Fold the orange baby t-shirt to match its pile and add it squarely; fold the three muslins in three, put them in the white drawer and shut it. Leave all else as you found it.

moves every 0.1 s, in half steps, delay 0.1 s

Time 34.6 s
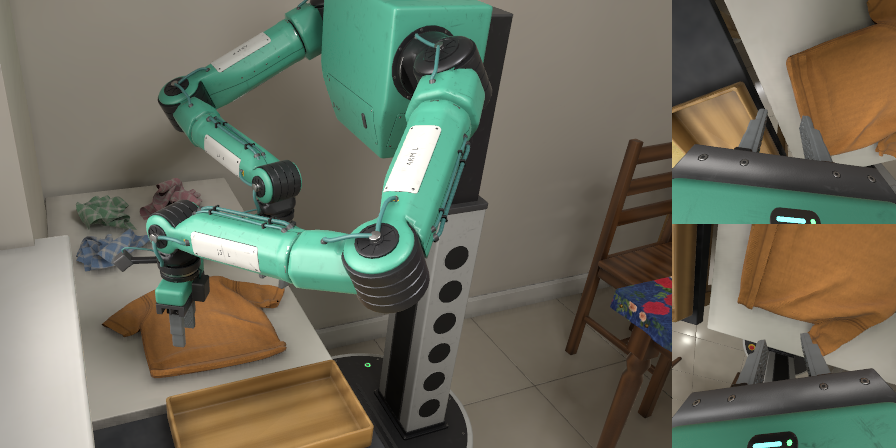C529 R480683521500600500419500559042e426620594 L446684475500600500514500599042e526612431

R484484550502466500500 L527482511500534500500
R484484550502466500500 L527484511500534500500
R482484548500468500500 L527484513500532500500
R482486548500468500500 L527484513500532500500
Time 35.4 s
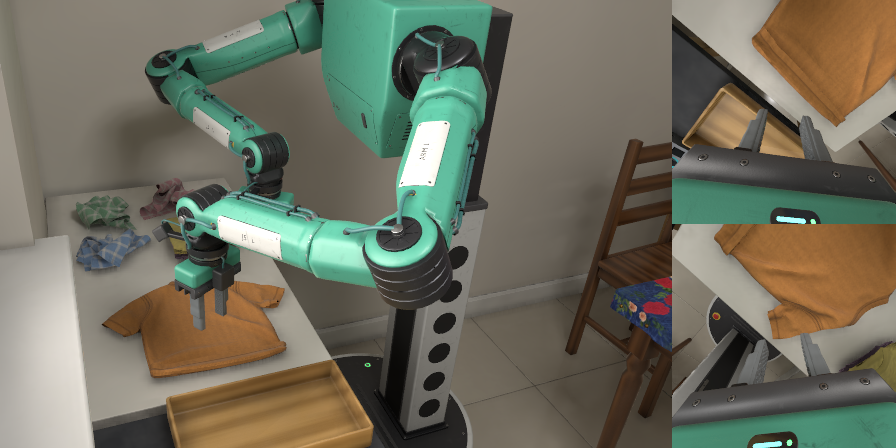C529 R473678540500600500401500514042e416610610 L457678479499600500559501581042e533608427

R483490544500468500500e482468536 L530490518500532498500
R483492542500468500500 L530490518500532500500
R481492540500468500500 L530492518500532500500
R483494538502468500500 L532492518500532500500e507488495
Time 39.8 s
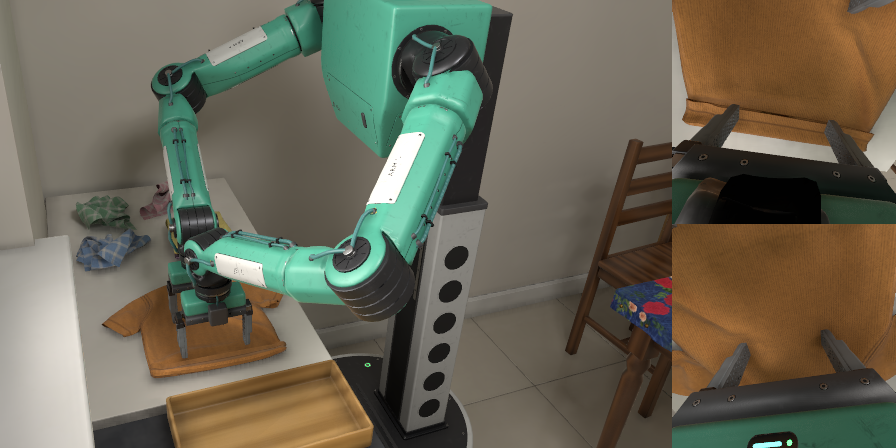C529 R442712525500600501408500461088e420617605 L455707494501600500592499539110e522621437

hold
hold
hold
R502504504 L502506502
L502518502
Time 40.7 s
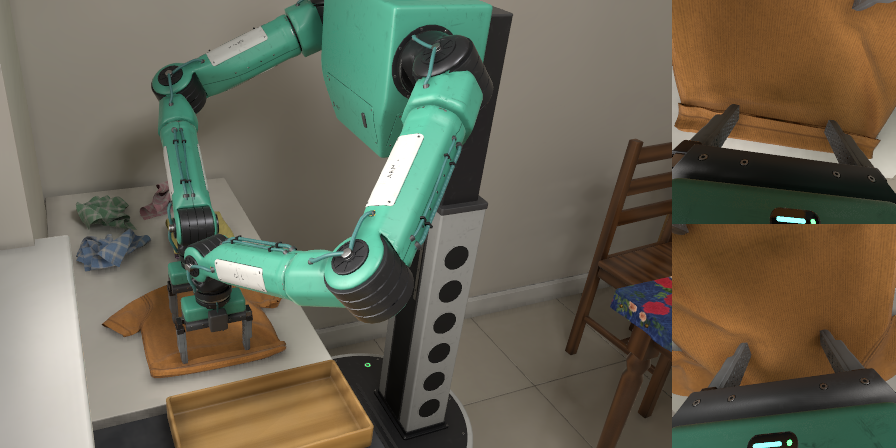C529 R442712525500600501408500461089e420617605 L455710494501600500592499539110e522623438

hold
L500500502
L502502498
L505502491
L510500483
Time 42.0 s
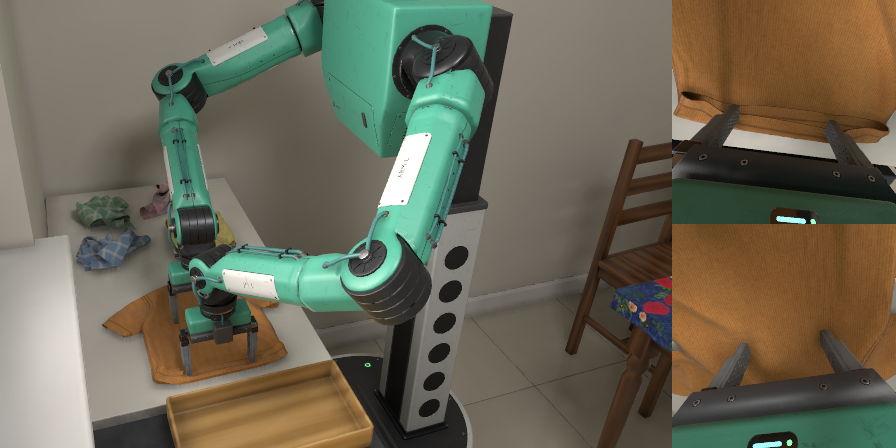C529 R442712525500600500408500461089e420617605 L459711486500600500592500539110e528620434

L508500483
L510500483
L510500483
L510498483
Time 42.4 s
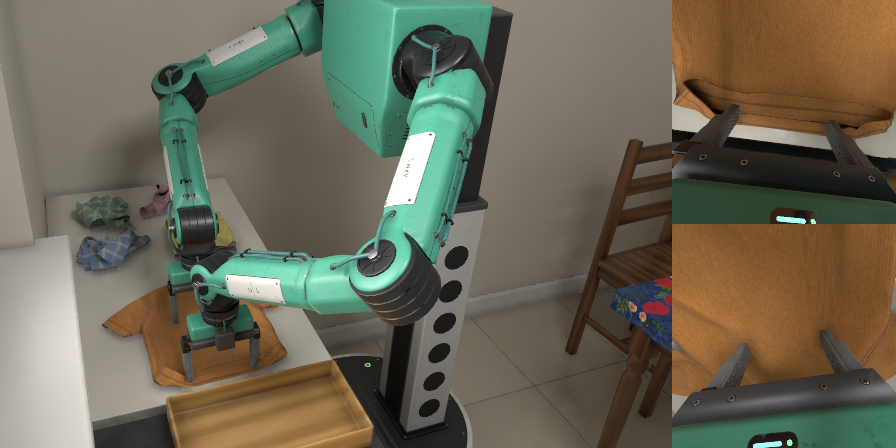C529 R442712525500600501408500461089e420617605 L460711482500600500592500539110e530619433

L508498483
L508500483
L508500483
L508500487
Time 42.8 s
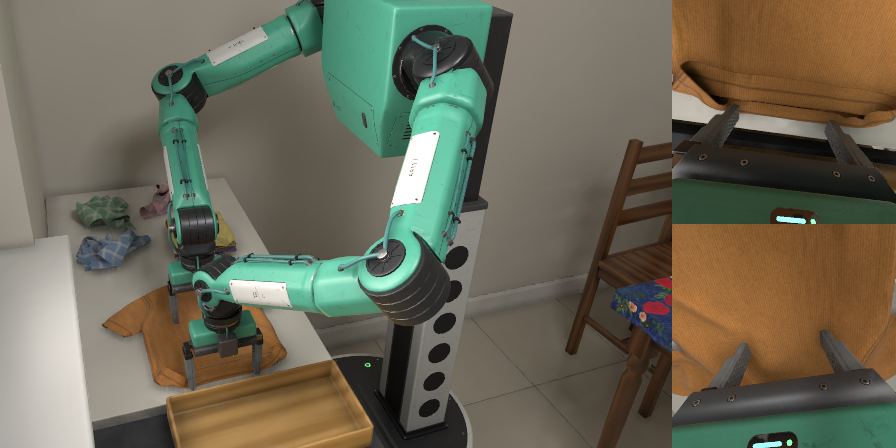C529 R442712525500600501408500461089e420617605 L462711478500600500592500539110e533618431

hold
hold
hold
L502480502500498500492
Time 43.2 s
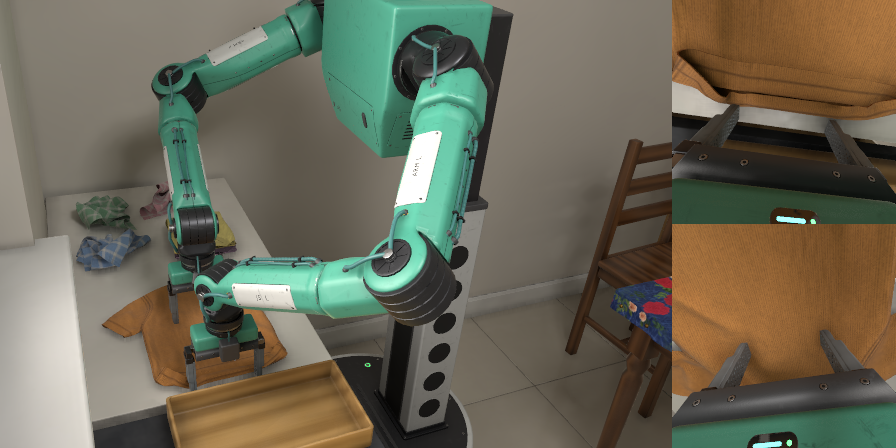C529 R442712525500600501408500461089e420617605 L463712476500600500592500539110e534617431

L504460502500498500478
L505440507
L511428513500500500467
L518424520
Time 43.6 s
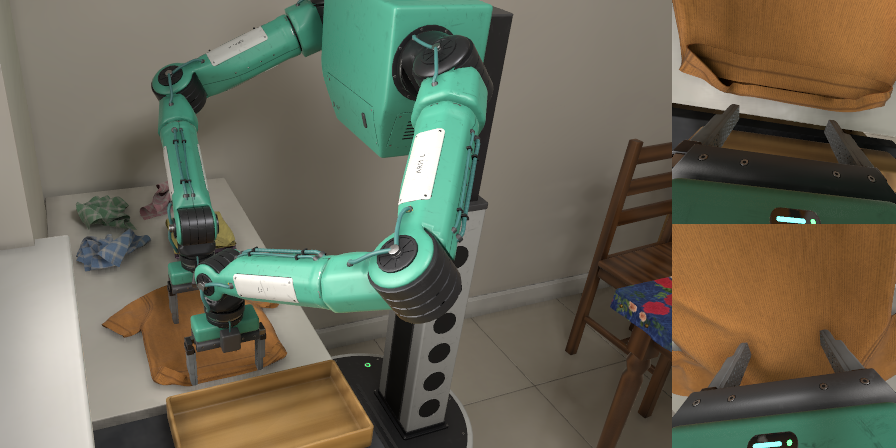C529 R442712525500600501408500461089e420617605 L464704476500600500592500540110e536614429

L525430531500500500468
L531436544
L536440551500500500494
L535454548
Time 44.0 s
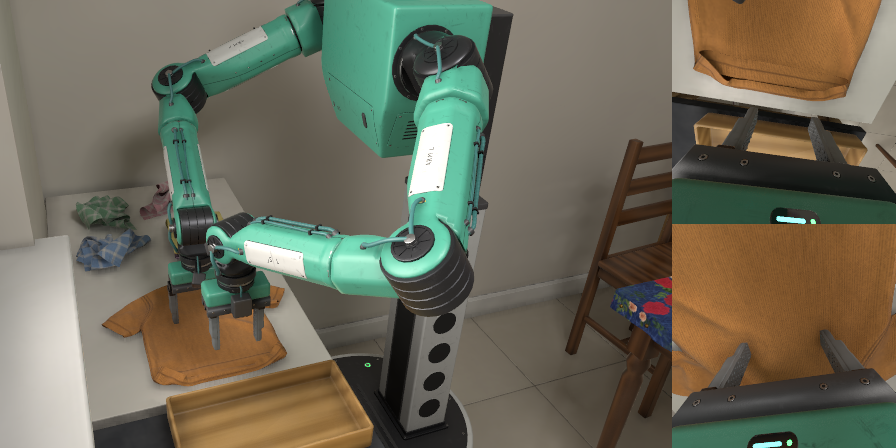C529 R442712525500600501408500461089e420617605 L468690482500600500592500540065e539610426

L528470539
L515484524
hold
hold
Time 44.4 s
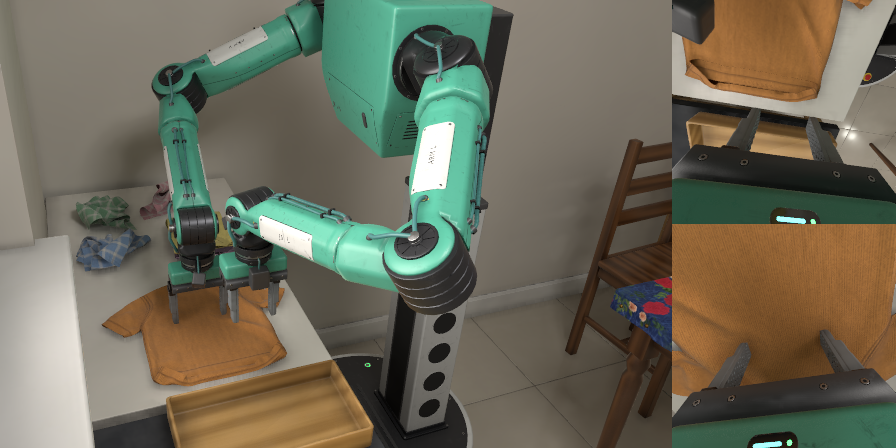C529 R442712525500600501408500461089e420617605 L474683490500600500592500540059e539609426

hold
hold
L497510510498500500507
L490524519498500500520e475514509
L485542528e466524516
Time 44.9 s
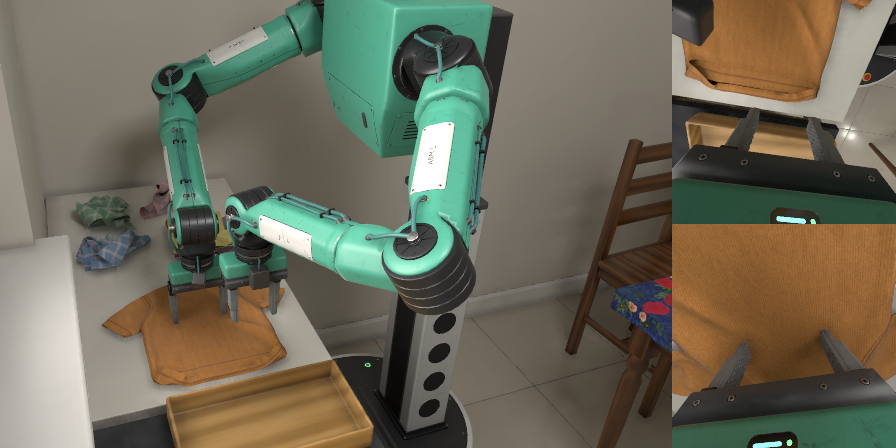C529 R442712525500600501408500461089e420617605 L474683490500600500592500540066e539610426

L482552532500500500513
L486560533
L487562529500502500506
L489564525
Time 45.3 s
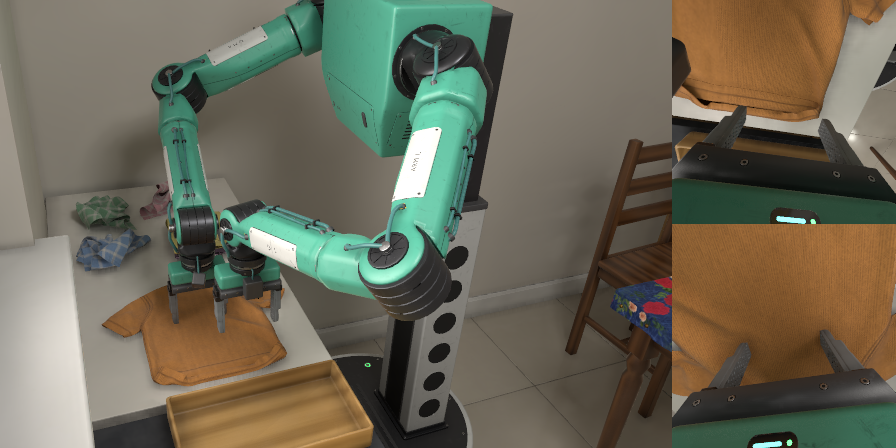C529 R442712525500600501408500461089e420617605 L470694496500600500592500540092e532616431

L490562521
L494552515
L497538512
L499518506
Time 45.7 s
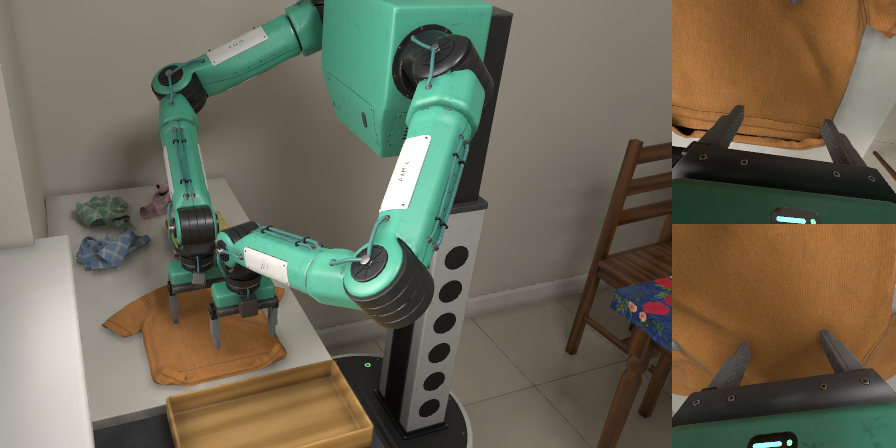C529 R442712525500600501408500461089e420617605 L468707500501600500592499539098e528623436

hold
L502498502
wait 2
L500500502
hold
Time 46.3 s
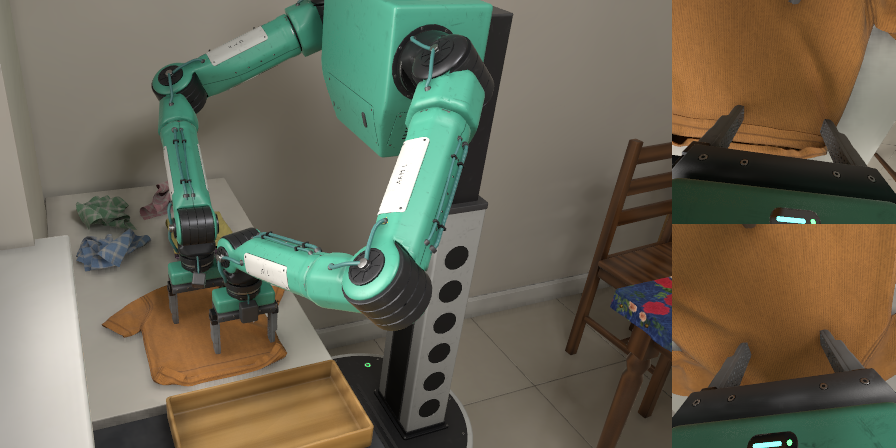C529 R442712525500600501408500461089e420617605 L468710501500600500592500539098e528625437

hold
L502500502
L502502502
L502502500
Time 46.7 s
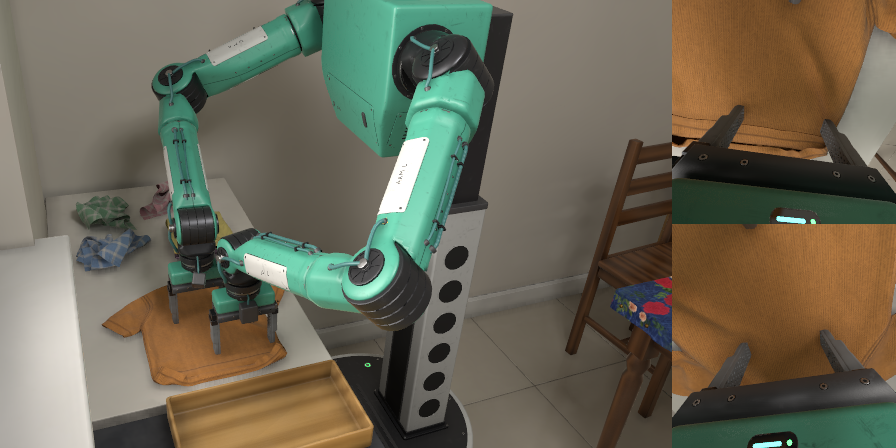C529 R442712525500600501408500461089e420617605 L468710501500600500592500539098e528625437

L503500494
L505500489
L508500485
L510502485
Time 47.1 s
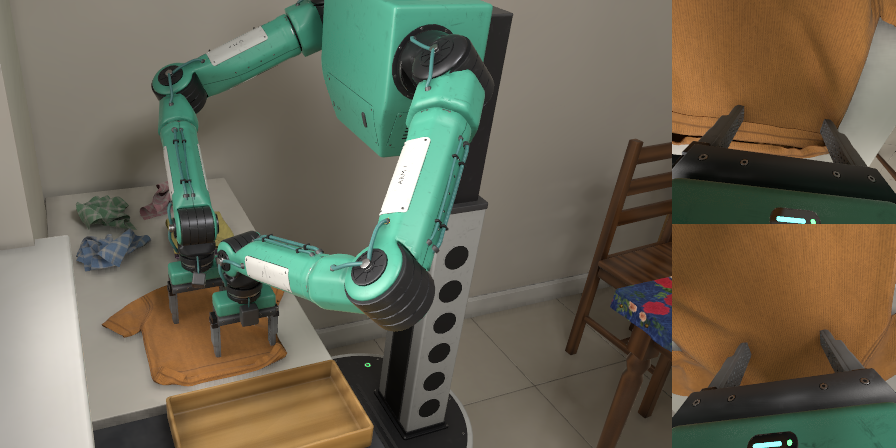C529 R442712525500600501408500461089e420617605 L469711499500600500592500539098e529625436

L508502485
L508500485
L508500485
L508500485
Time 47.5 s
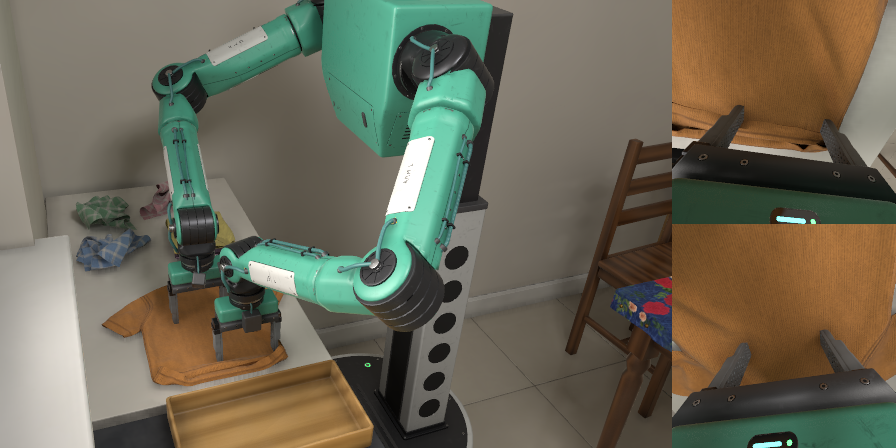C529 R442712525500600501408500461089e420617605 L470711495500600500592500539098e532623435

L508500485
L508500485
L508500485
L508500485
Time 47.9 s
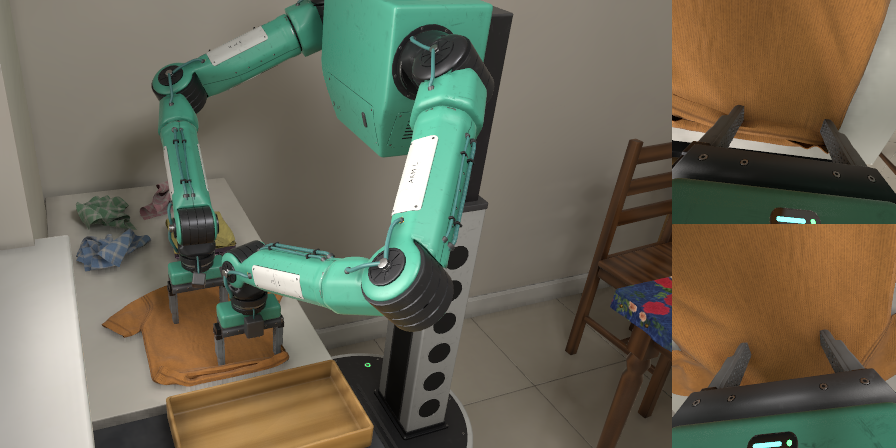C529 R442712525500600501408500461089e420617605 L472712492500600500592500539098e534622433

L508500485
L508500485
L510500485
L510500485
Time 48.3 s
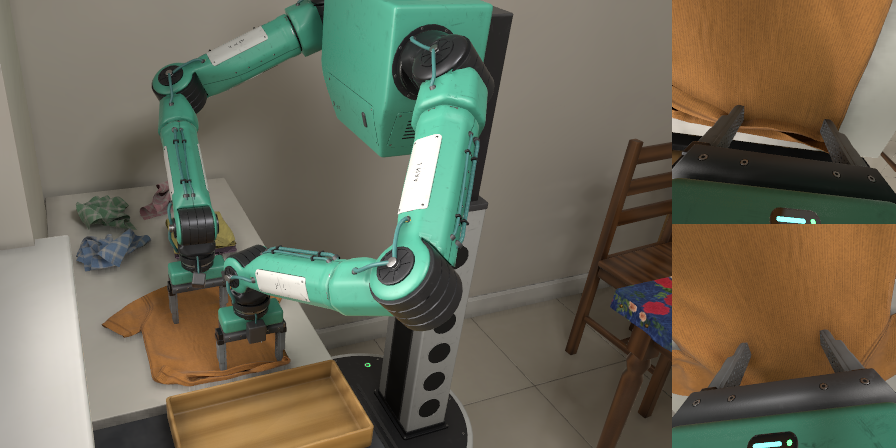C529 R442712525500600500408500461089e420617605 L473712488500600500592500538098e537620432

L508500485
L508500483
R500506504 L508500483
L510502483
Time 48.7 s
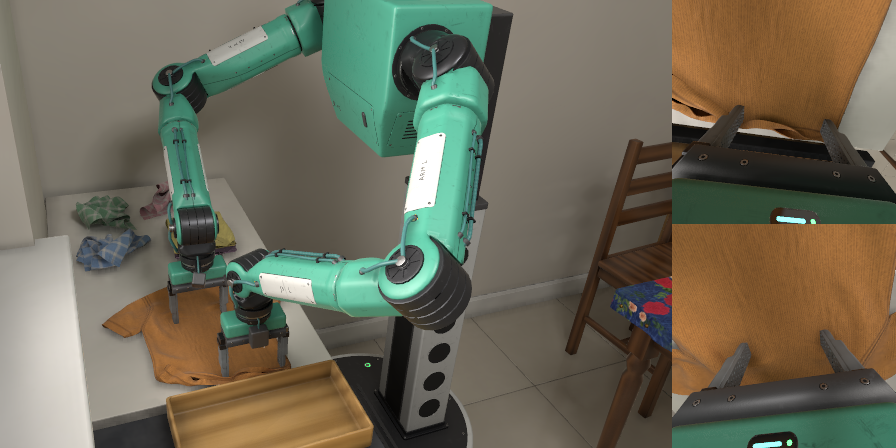C529 R442712525500600500408500461089e420617605 L475711485500600500592500538098e540619430

R502504504 L510502483
L510500483
L510500483
L508500485
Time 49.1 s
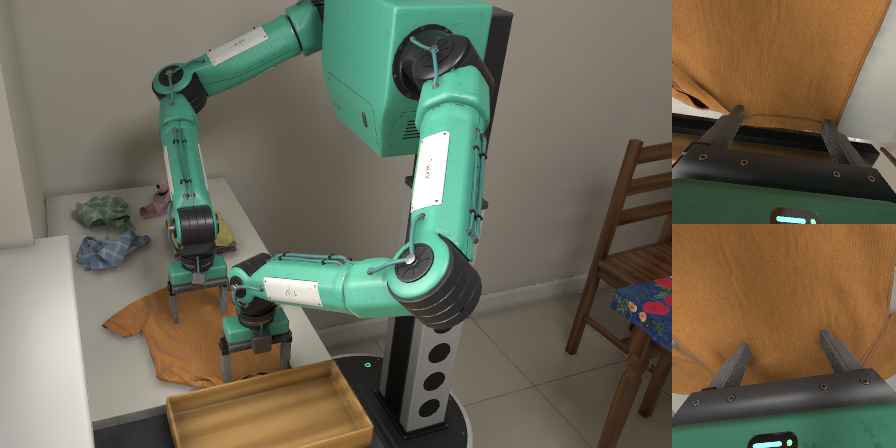C529 R442712524500600500408500461089e420617605 L476711481500600500592500538098e542617429

L505502493
hold
L502500500
hold
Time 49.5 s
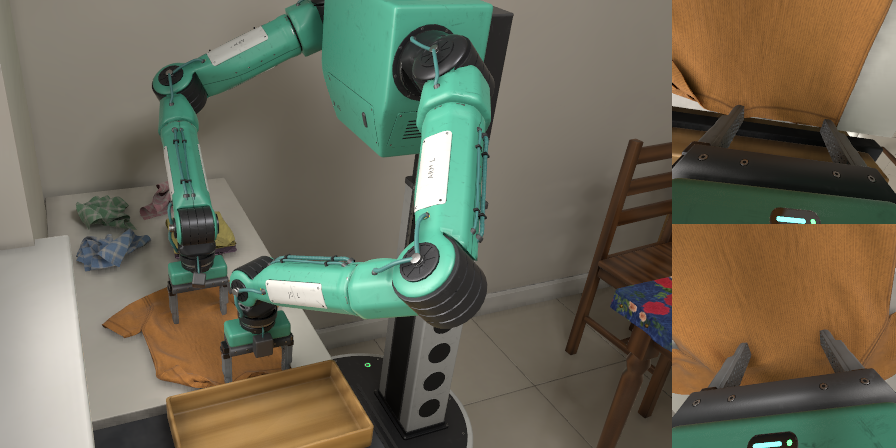C529 R442712524500600500408500461089e420617605 L477711479500600500592500538098e544616429

hold
L496482504
L489464505
L479450506500498500500
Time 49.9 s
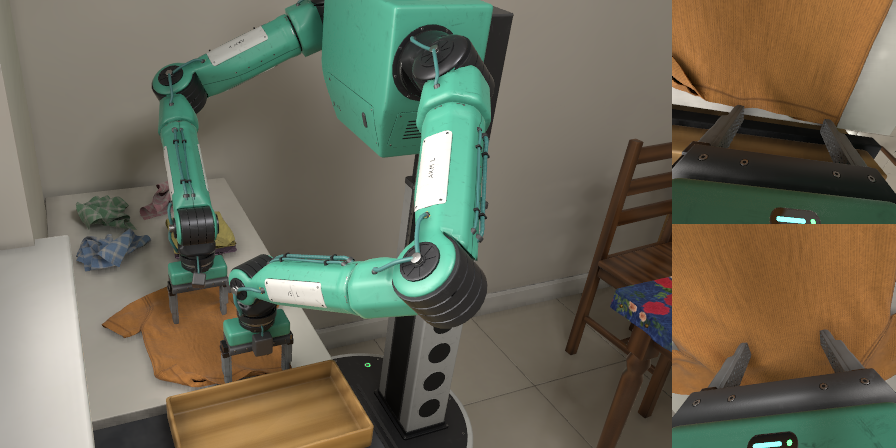C529 R442712524500600501408500461089e420617605 L476709479500600500592500539098e544616428

L471444507
L457442507
L448448510
L436454511
